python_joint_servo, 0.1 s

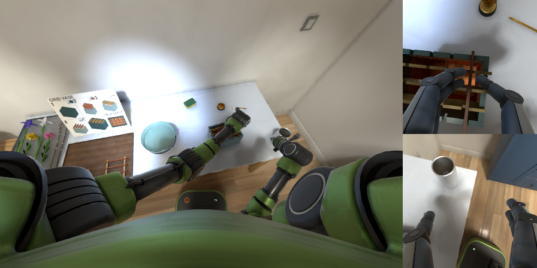R joints 38 -17 134 23 -78 103, 381 -448 217, 19 -49 -85, -86 -49 9, 126, tips 0 -75 146, 12 74 147, -12 74 147. L joints -46 34 59 -2 -51 146, 588 -221 139, 36 20 -91, 33 -94 -8, 19, tips 0 20 145, 12 -16 147, -12 -17 147. Torso joints 662. Base. Camera 97 -2 909, 48 0 -88, 0 -100 0
right.servo_j([0.658, -0.305, 2.338, 0.405, -1.354, 1.793])
right.gripper.move(0.126)
right.move_thumb(0.000, -0.075, 0.146)
right.move_index(0.012, 0.074, 0.147)
right.move_middle(-0.012, 0.074, 0.147)
left.servo_j([-0.803, 0.586, 1.029, -0.043, -0.893, 2.555])
left.gripper.move(0.019)
left.move_thumb(0.000, 0.020, 0.145)
left.move_index(0.012, -0.016, 0.147)
left.move_middle(-0.012, -0.017, 0.147)
torso.move(0.662)
base.move(0.000, 0.000, 0.000)

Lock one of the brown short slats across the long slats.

right.servo_j([0.657, -0.304, 2.338, 0.405, -1.354, 1.793])
left.servo_j([-0.802, 0.588, 1.019, -0.045, -0.884, 2.556])
left.gripper.move(0.011)
left.move_thumb(0.000, 0.016, 0.146)
left.move_index(0.012, -0.011, 0.147)
left.move_middle(-0.012, -0.012, 0.147)
